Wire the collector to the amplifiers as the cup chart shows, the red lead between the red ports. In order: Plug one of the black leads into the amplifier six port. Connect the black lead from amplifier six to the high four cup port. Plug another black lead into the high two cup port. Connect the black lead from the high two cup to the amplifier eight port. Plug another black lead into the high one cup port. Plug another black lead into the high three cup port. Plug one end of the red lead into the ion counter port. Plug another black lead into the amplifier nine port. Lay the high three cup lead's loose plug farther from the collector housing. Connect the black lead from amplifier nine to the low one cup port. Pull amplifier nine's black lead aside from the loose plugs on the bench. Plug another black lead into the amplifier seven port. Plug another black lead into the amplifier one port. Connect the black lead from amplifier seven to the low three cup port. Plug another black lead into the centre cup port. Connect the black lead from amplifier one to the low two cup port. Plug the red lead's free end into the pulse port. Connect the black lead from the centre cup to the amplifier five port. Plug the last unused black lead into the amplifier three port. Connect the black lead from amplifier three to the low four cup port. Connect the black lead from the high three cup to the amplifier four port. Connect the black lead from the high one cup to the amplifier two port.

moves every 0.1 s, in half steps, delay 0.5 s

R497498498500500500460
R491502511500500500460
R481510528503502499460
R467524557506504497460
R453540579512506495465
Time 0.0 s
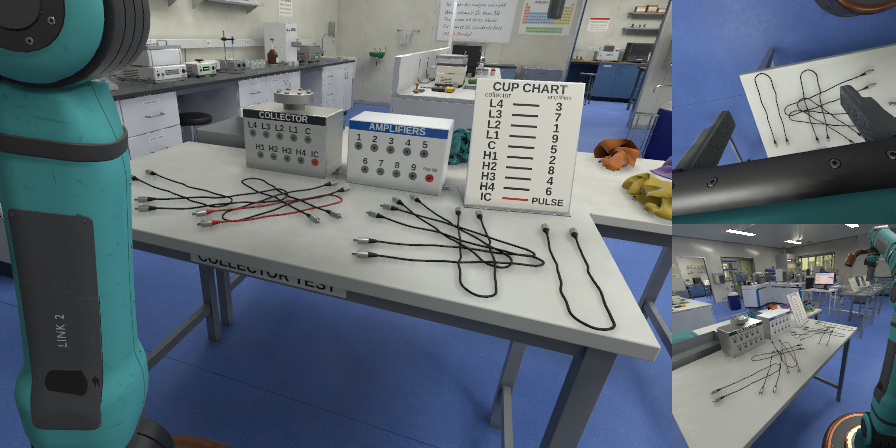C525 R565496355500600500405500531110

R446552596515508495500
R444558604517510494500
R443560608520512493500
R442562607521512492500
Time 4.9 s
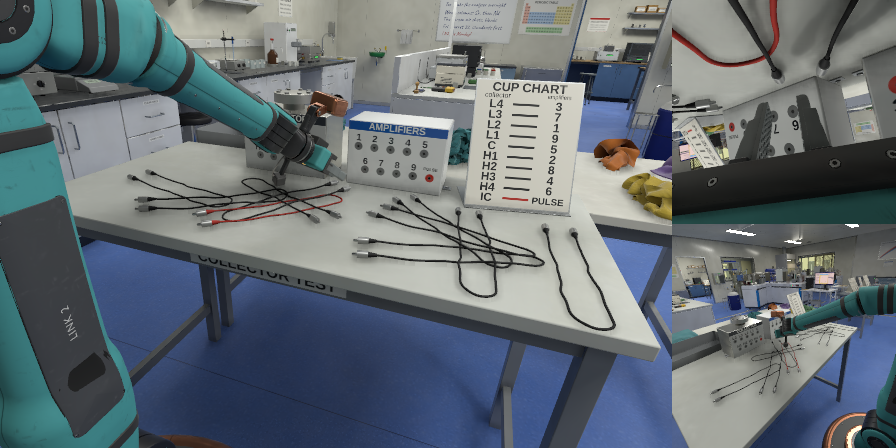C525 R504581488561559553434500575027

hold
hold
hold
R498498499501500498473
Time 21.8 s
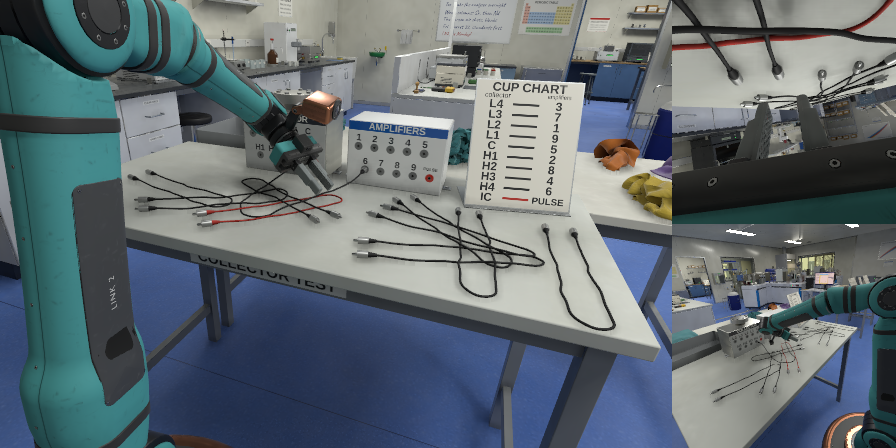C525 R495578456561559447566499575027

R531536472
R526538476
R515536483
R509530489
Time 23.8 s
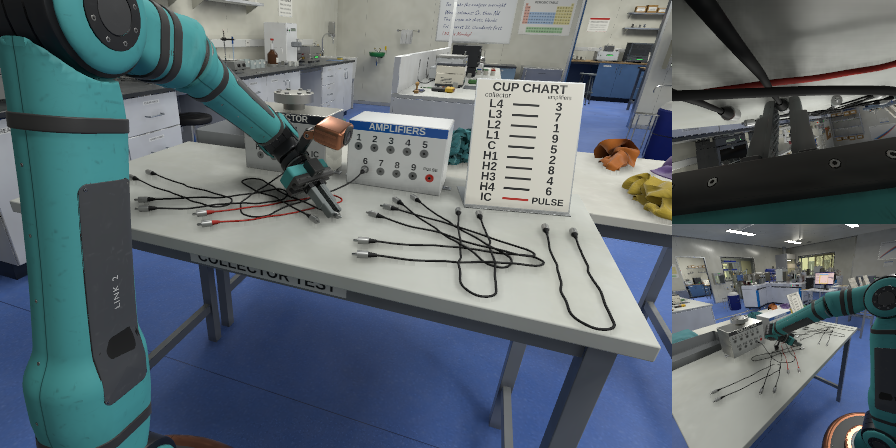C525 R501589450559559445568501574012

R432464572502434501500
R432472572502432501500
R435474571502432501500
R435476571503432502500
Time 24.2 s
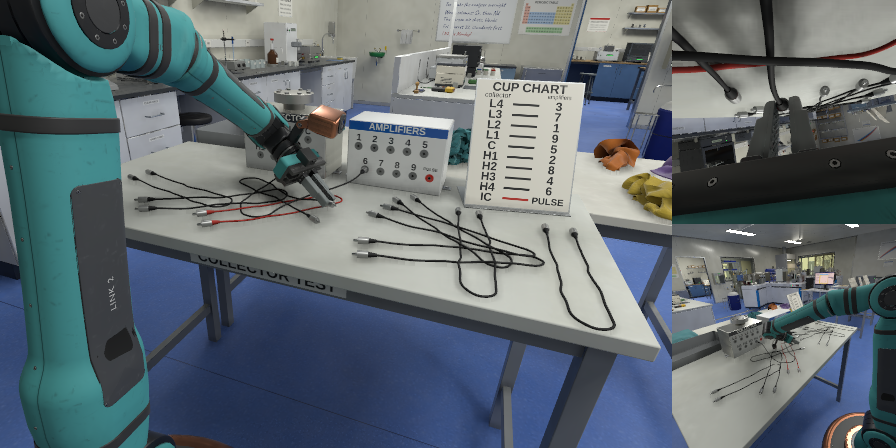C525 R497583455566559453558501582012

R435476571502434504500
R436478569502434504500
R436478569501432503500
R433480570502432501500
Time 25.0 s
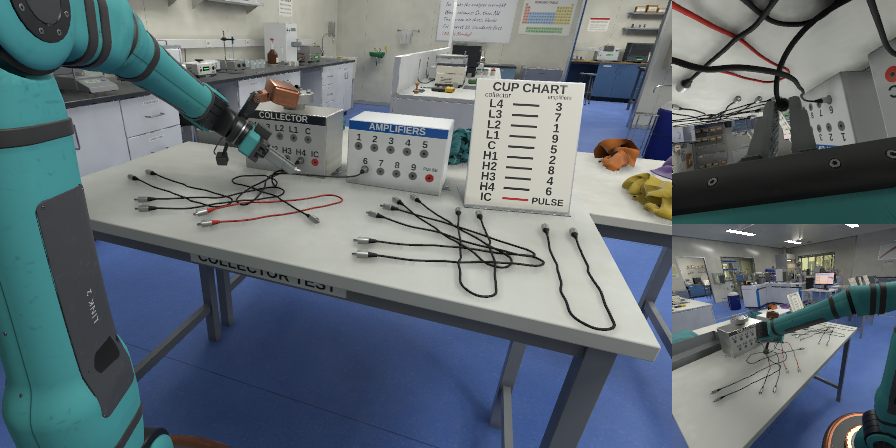C525 R474574480579560512484501599012

R444510579501434503500
R463526583501436503500
R484536586501440503500
R498540582501446503500
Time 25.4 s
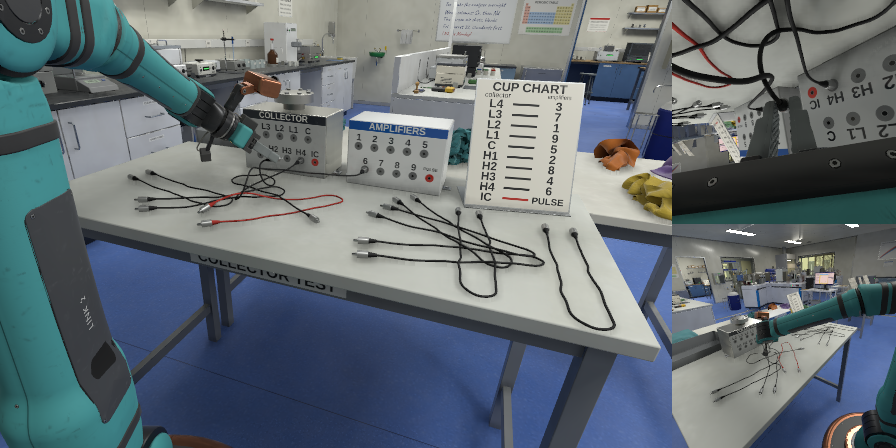C525 R462571493567561542447501585012

R508536570502458501500
R511526553502472501500
R510514531502484501500
hold
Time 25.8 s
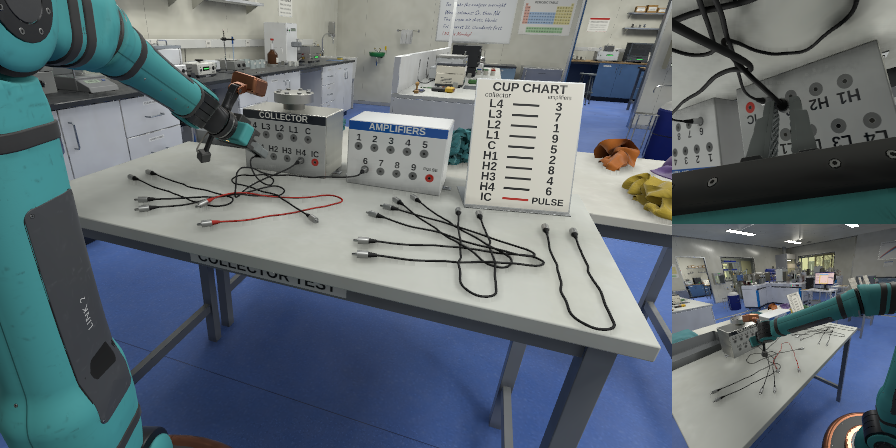C525 R454573507546562563419501558012

hold
hold
hold
hold
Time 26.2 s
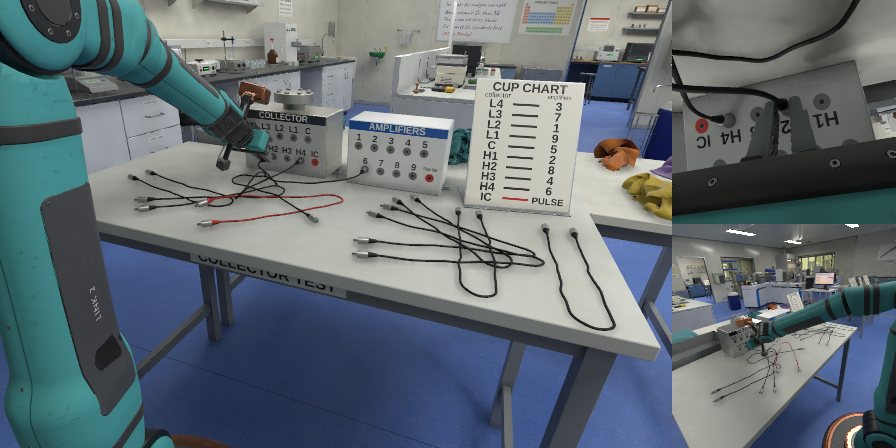C525 R454580518530562572407501538012

hold
hold
hold
hold
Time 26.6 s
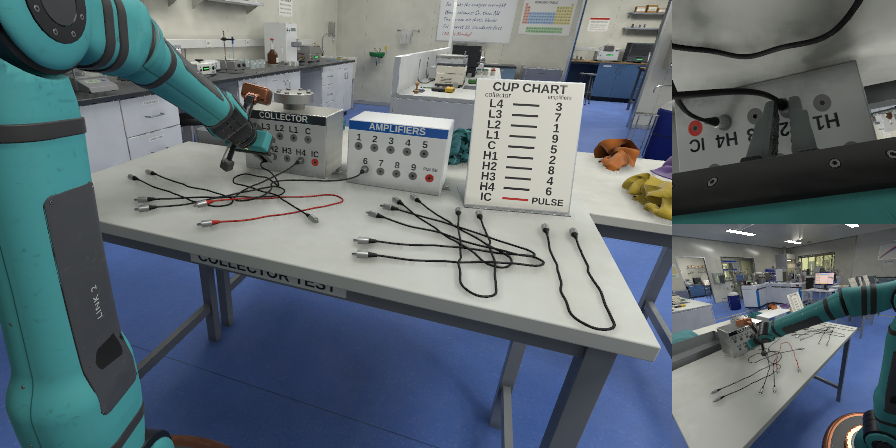C525 R455580519528562573407500536012

hold
hold
hold
hold
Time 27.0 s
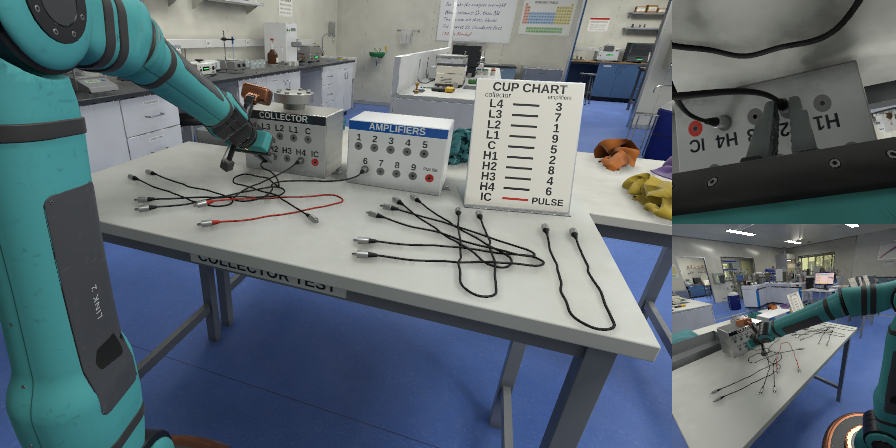C525 R455580519528562573407500536012

R500498500
R503498506505498499500
R506498513508498498500
R508498518
R508496521505498499500
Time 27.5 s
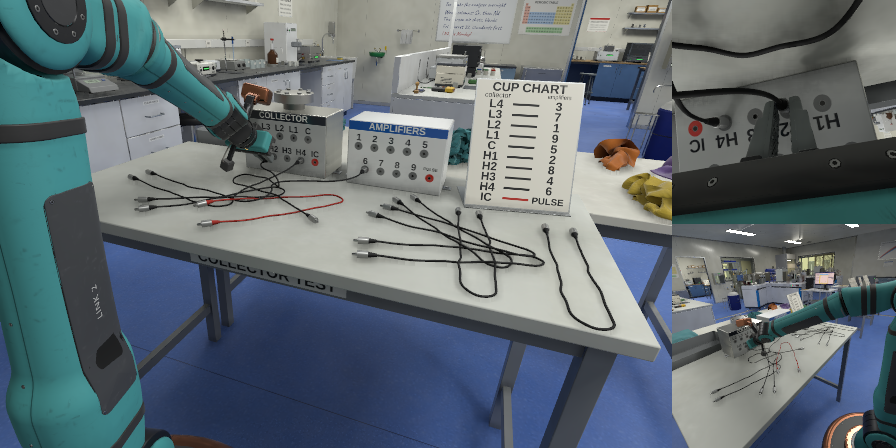C525 R455580519528562573407500536012

R508496521
R509496517
R507496516
R507496516
hold
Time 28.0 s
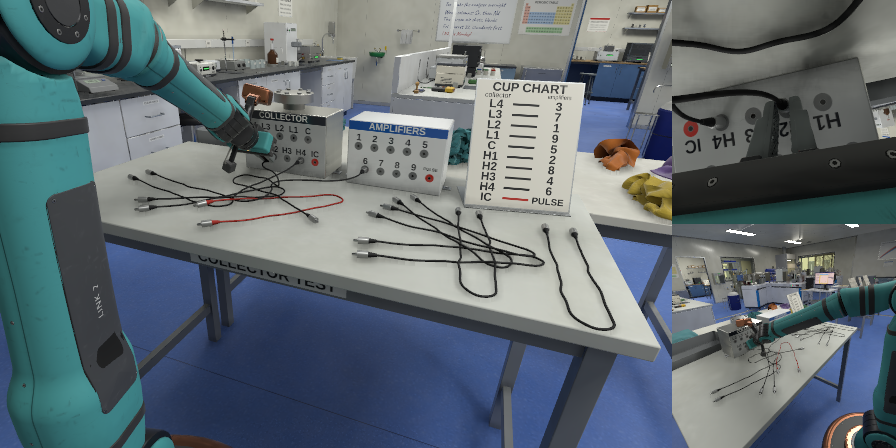C525 R456580521528560575406500535012

hold
R502498501
R499498497500500500500
hold
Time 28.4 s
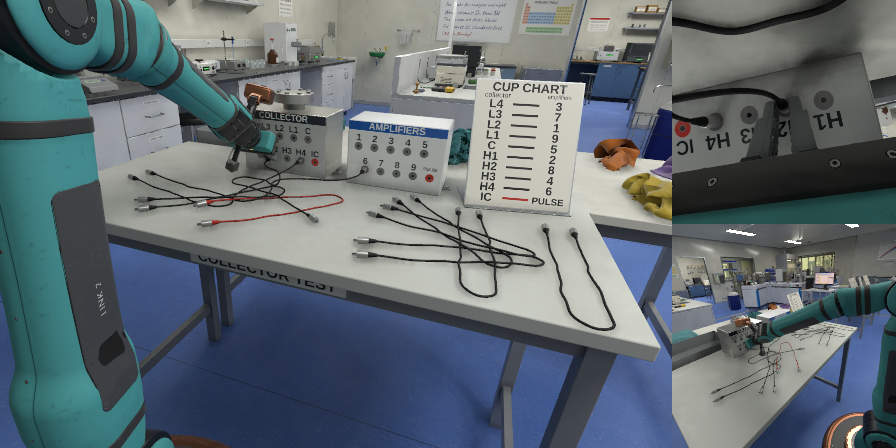C525 R457580524528559576406500534012

hold
R499498497
hold
hold
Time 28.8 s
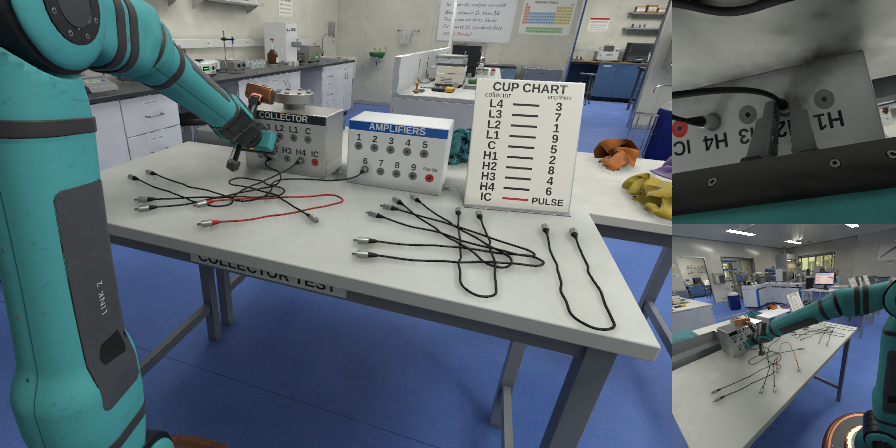C525 R457580525528559576406500534012

R499498497500500500510
hold
hold
hold
R499488490502504501500
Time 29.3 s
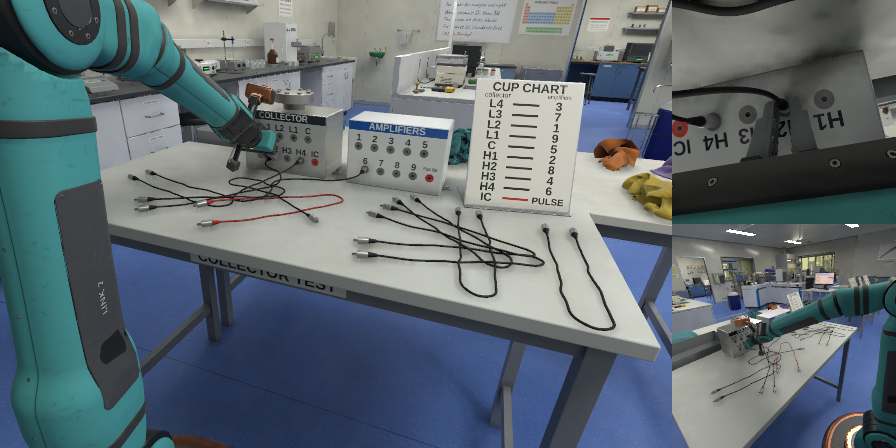C525 R457580525528559576406500535012

R497474477502512501500
R499460458500526500500
R504450438500544500500
R515452423500558500504
R529460415500566500500
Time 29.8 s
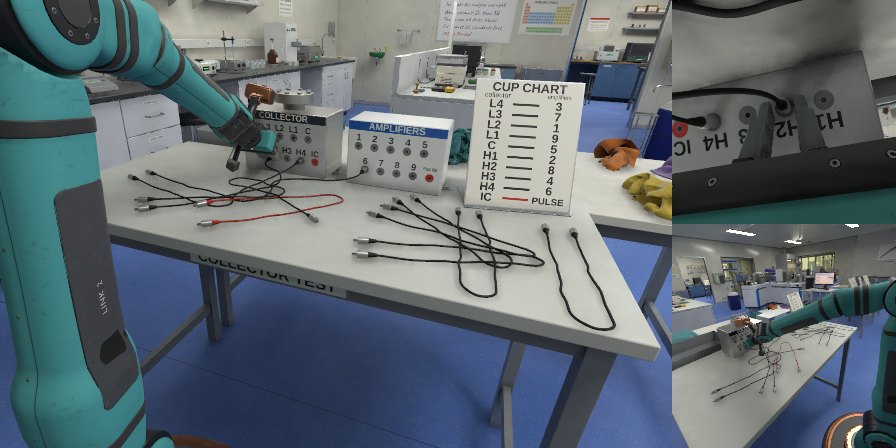C525 R457580524528559575406500535022

R537472413500570500500
R543484414498570499500
R544492417499572497500
R543496419499572497500
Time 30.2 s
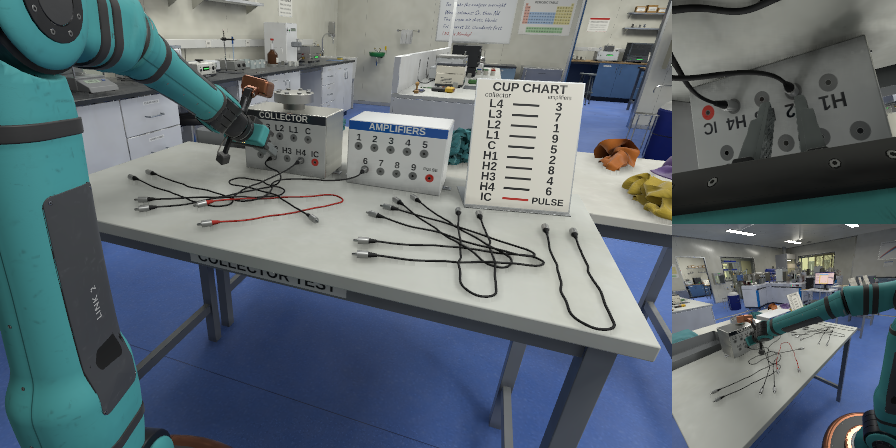C525 R457574517540559570414499551022

R540498419498572499500
R539498418498572499500
R539498418498572499500
R536496419498570499500
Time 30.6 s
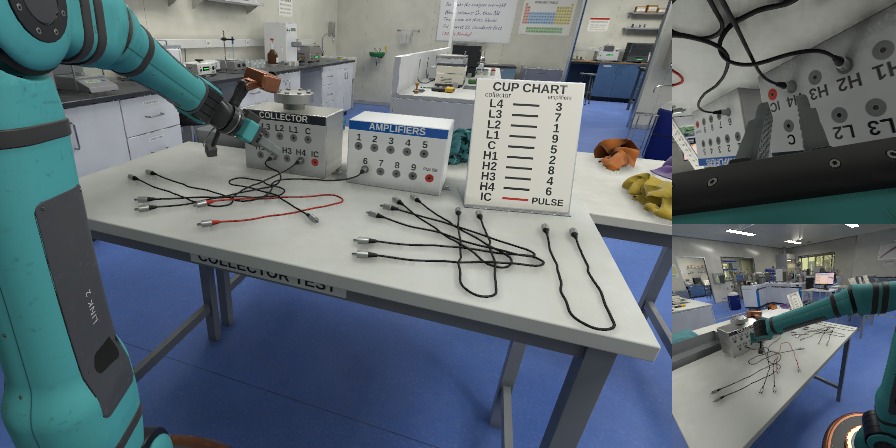C525 R463570502564560548441499580026

R536496419497570501500
R534498418497572501500
R533498417497572501500
R531498416497572501500
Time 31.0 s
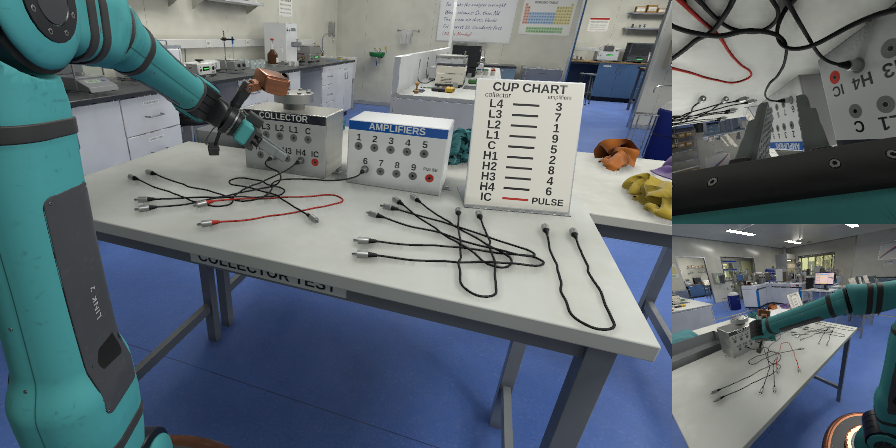C525 R470570489579559518479499598026

R532502414497572501500
R532510414497572501500
R530522418497568501500
R525536426497564501500
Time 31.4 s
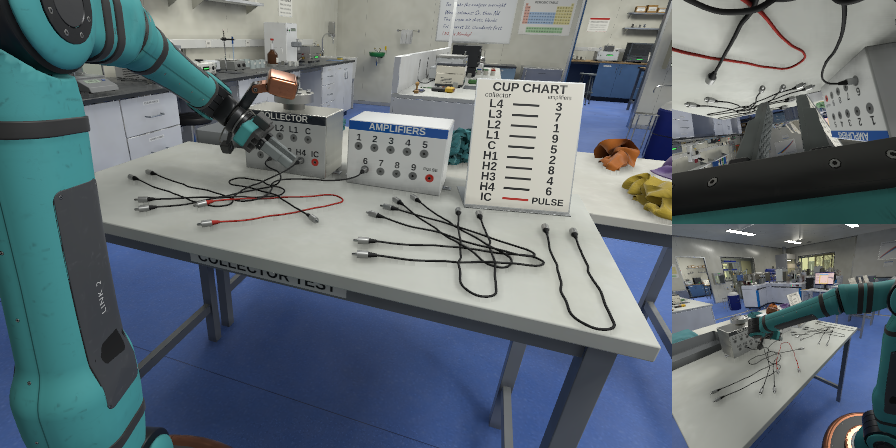C525 R476569475579560484521499598026

R520546442497554501500
R513548461497540501500
R507538476497524501500
R503522488
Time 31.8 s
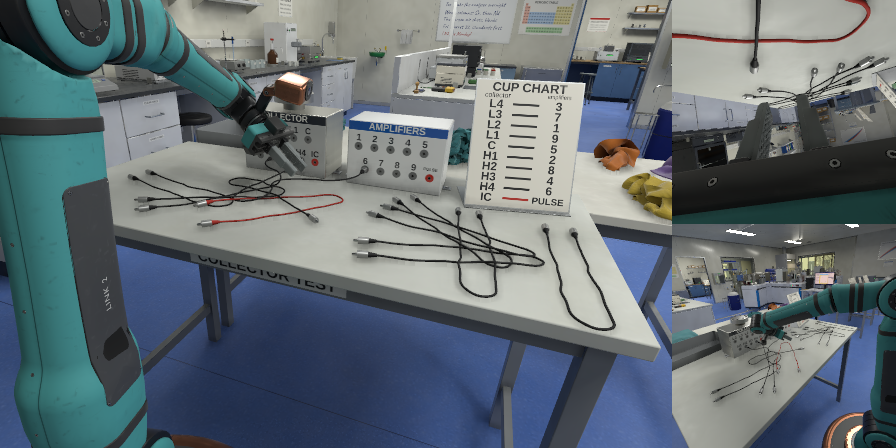C525 R481570461565560453559499581026

hold
R499500497500502500500
hold
hold
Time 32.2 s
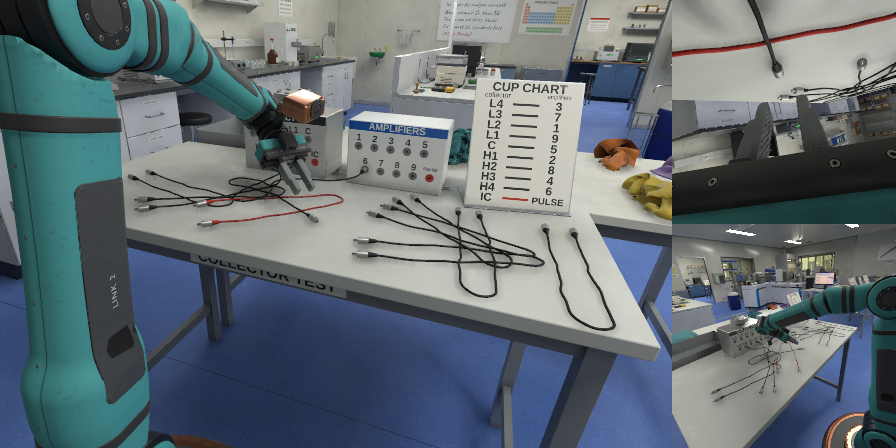C525 R485578451548559436580500560026

R511510485
R520522474
R524534468
R520536470
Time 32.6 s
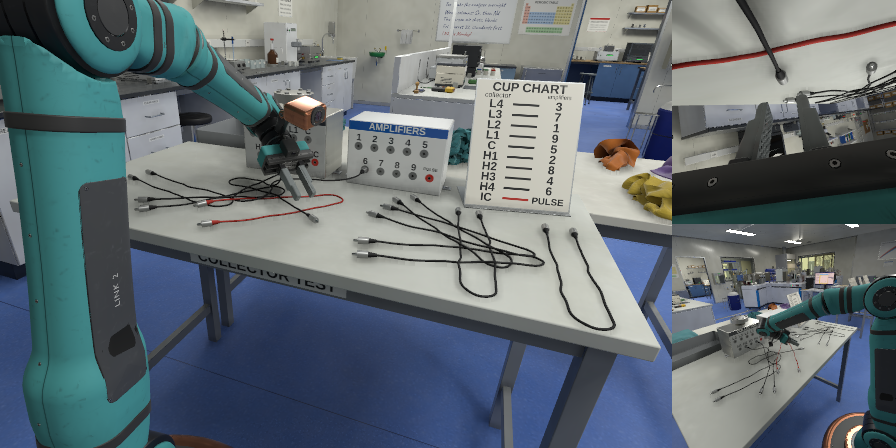C525 R485580451546559434582500557026

R513534478
R508530486
R503520495
hold
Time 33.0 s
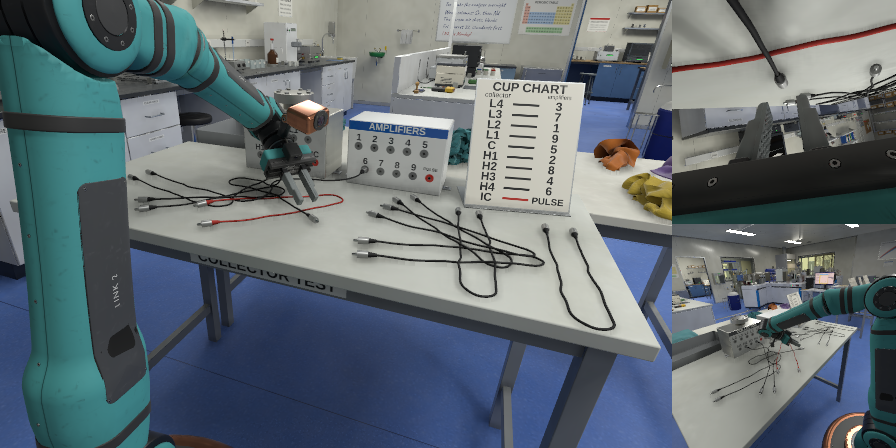C525 R487582448546559433582500557026

R498502499
hold
R499498497500500500473
hold
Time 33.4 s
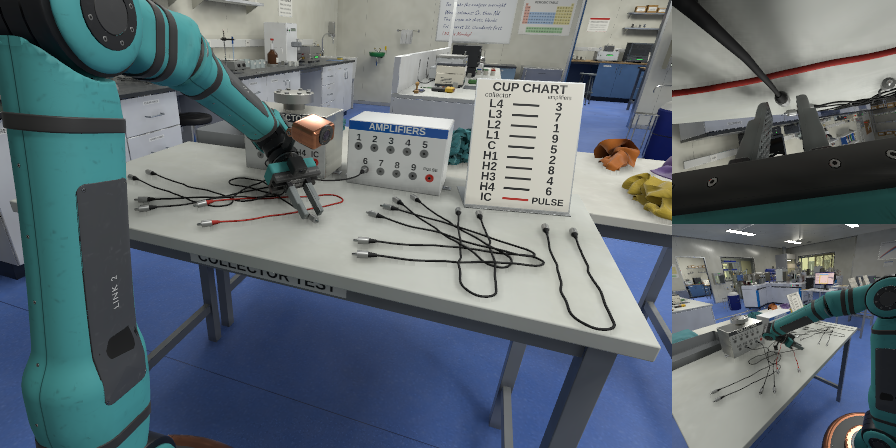C525 R489588445546559434582500557026

hold
hold
hold
hold
R502478501500492500500
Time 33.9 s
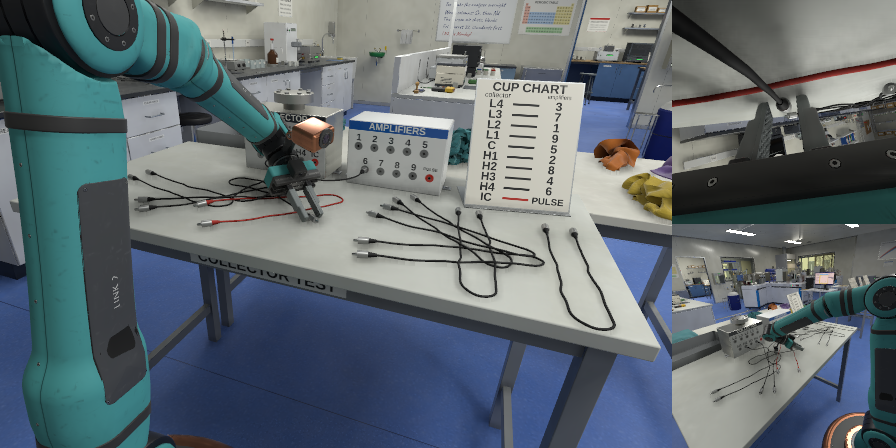C525 R489589445546559434582500557016

R509458505502482501500
R525440512505464503500
R542436520506448506500
R557446529506436506500
R568462535506432506500
R572478540506430506500
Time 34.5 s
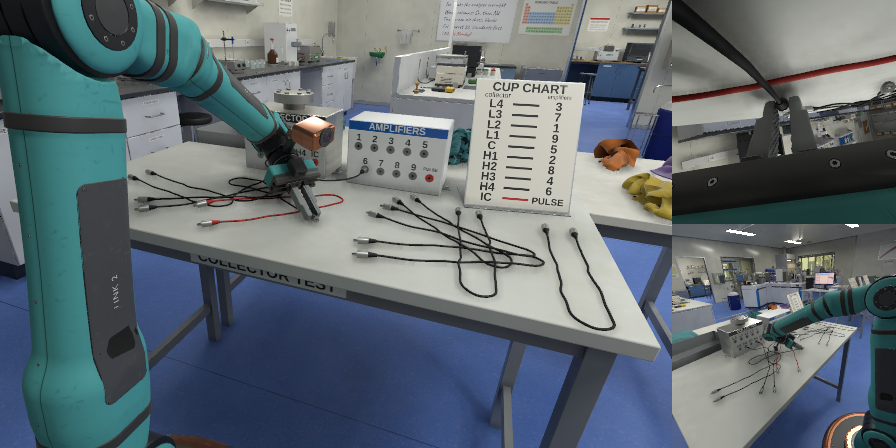C525 R490588445547559434581500559012

R572484540504428505500
R569488541504428505500
R566488541504428505500
R565490540503428502500
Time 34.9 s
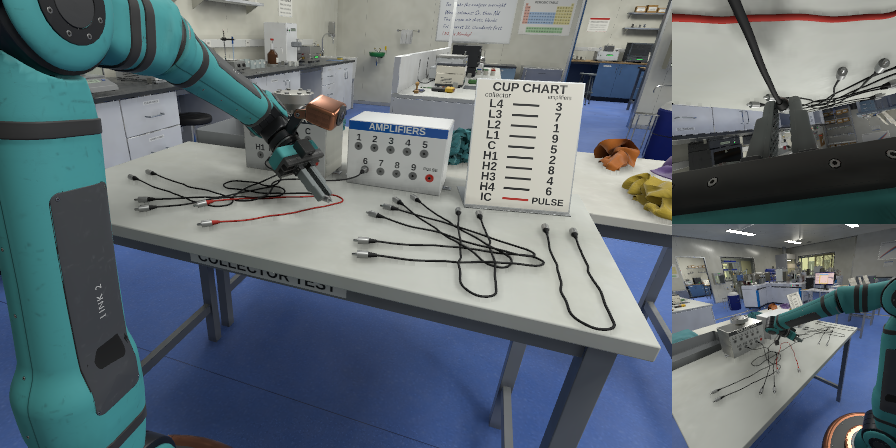C525 R497578449562563453560501580012

R562488541502428501500
R560488540503428499500
R558488539504428498500
R558488539504428498500
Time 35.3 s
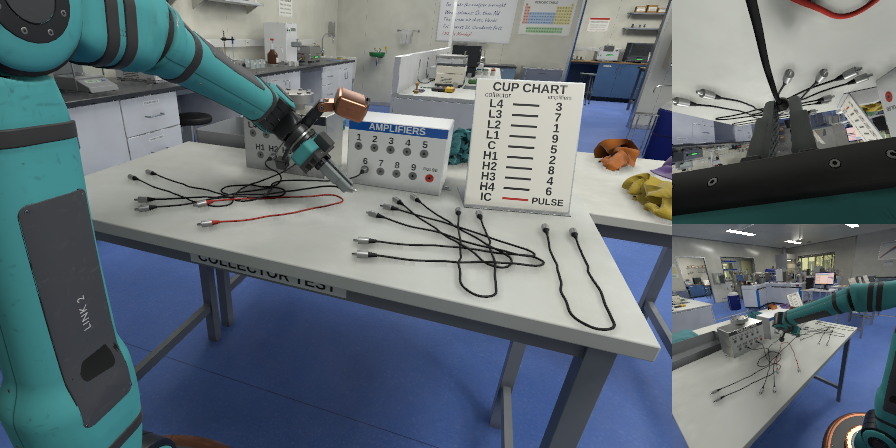C525 R509576456573566483522501598012

R556490540505428496500
R549490536505438496500
R543490530505448496500
R536490526505454496500
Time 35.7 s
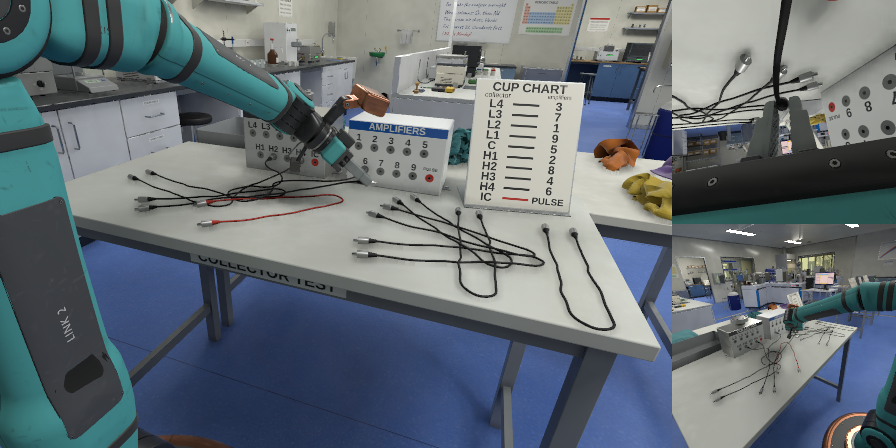C525 R520574463573567514480501598012

R528496528505460496500
R519504530506464497500
R511510532506468497500
R510512531504468498500
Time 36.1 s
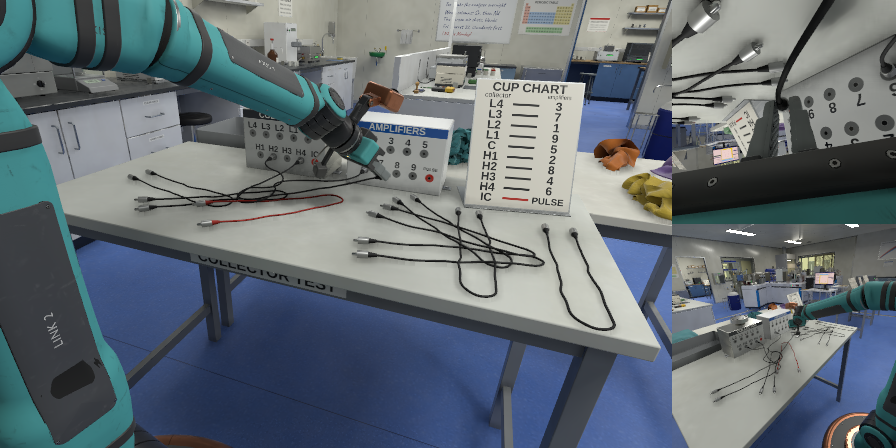C525 R530573470562566543443501582012

R506514534504468498500
R507516536504468498500
R505516538504468498500
R505516538505468496500
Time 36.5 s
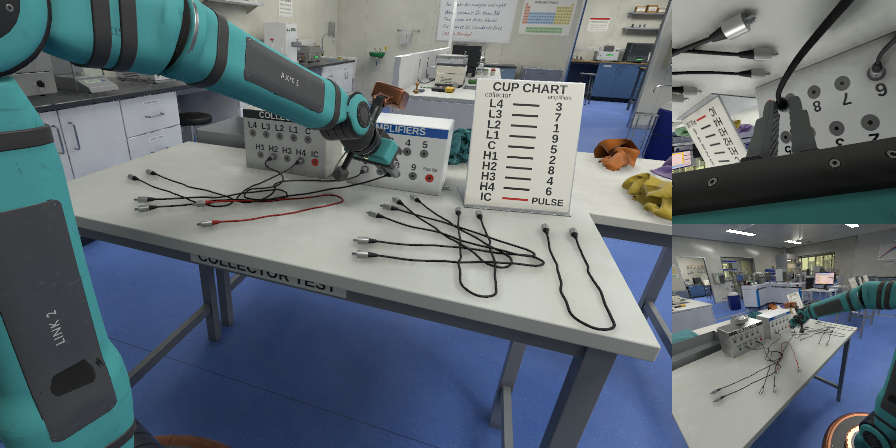C525 R534573475551563558425500566012

R505516538506472497500
R505514535505478499500
R502508524503486499500
hold
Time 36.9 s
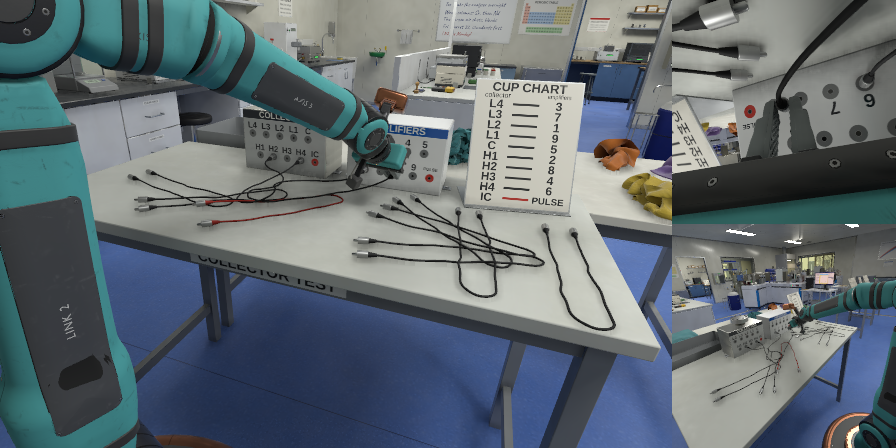C525 R536576481540561568414500551012

hold
hold
R498498499
hold
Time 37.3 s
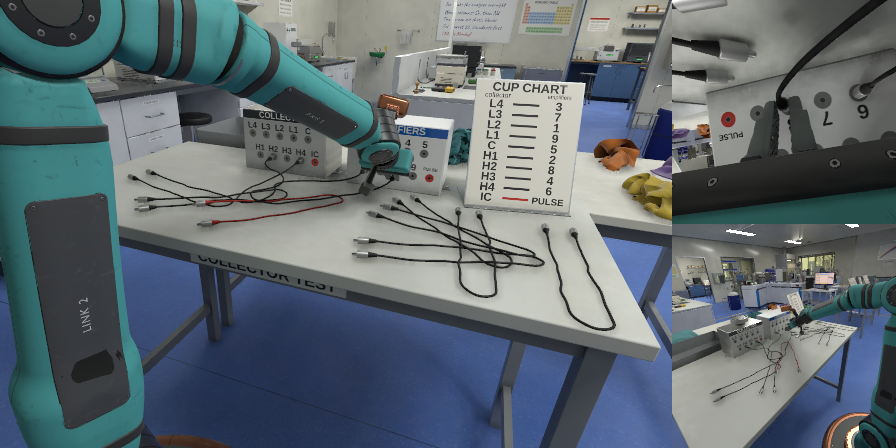C525 R537580488530559575407500537012

hold
hold
R497498498
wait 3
R498498499
hold
R499498502
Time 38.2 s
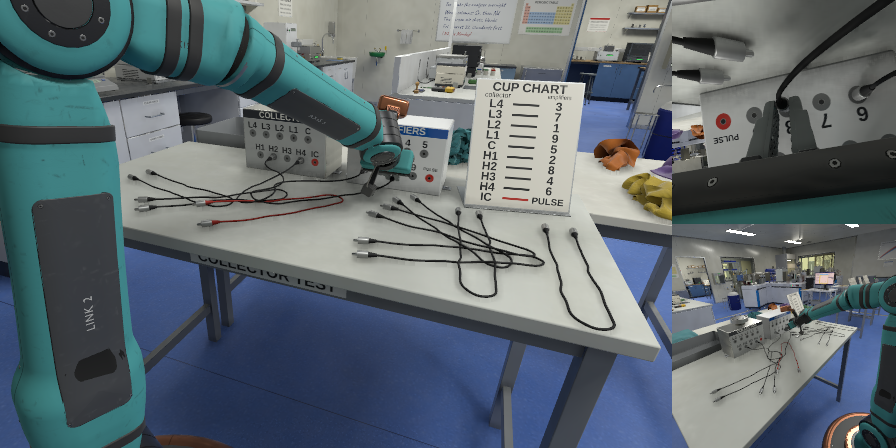C525 R537580489529559576406500535012

R502496508
R505494515502498501500
R508494521
R508494521
R507496520503500499500
R504496516
R504496516
R504496516
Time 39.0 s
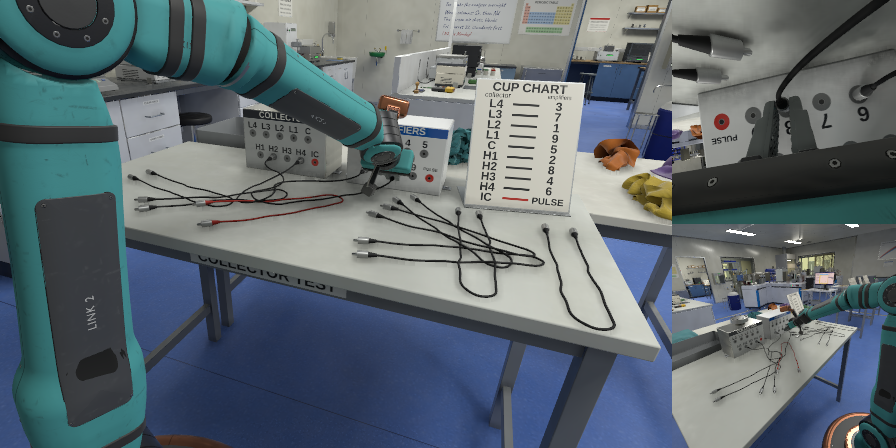C525 R538580490528559576406500535012

hold
hold
R499496502501500498500
R498498499
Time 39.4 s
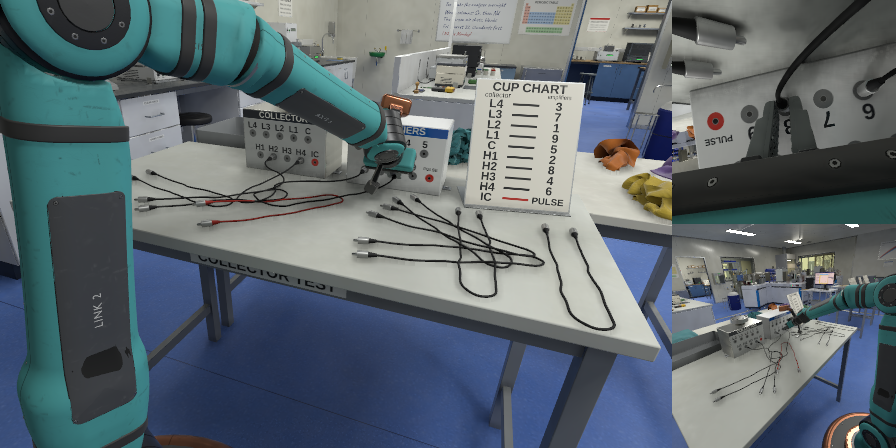C525 R539580493527559576406499534012

R498498496
R497498498500500500500
hold
hold
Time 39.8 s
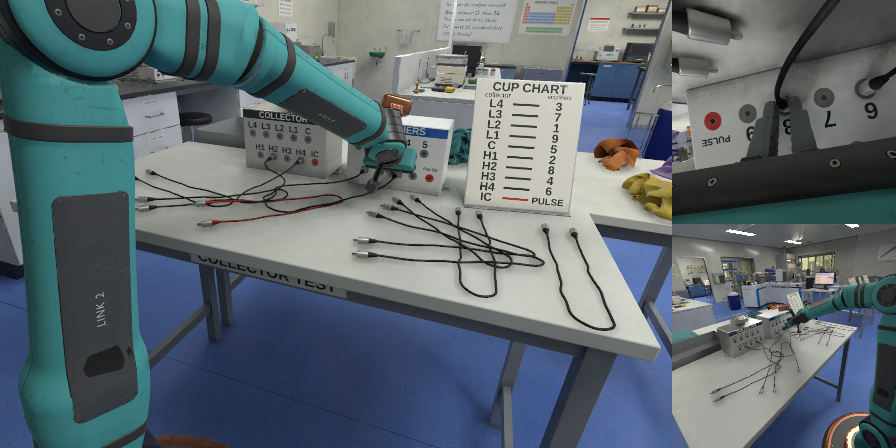C525 R539580494528559576406499535012

hold
R498498499500500500510
hold
hold
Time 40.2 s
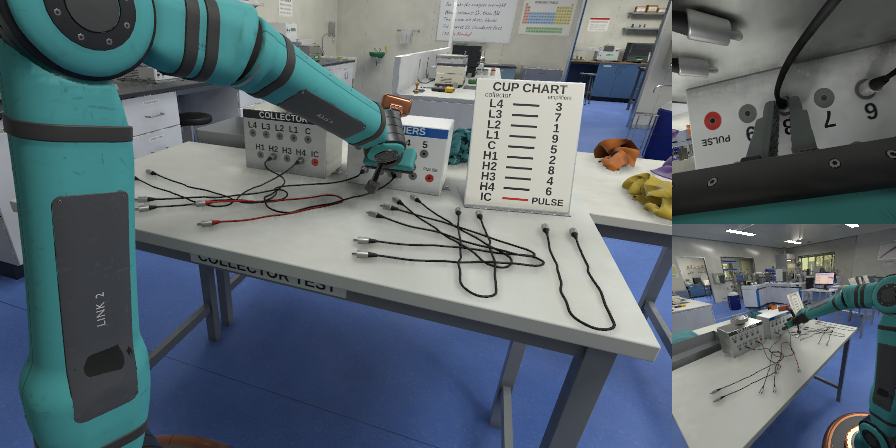C525 R539580494528558576406500535012

hold
R496492495
R488478486500498500500
R473462475500494500500
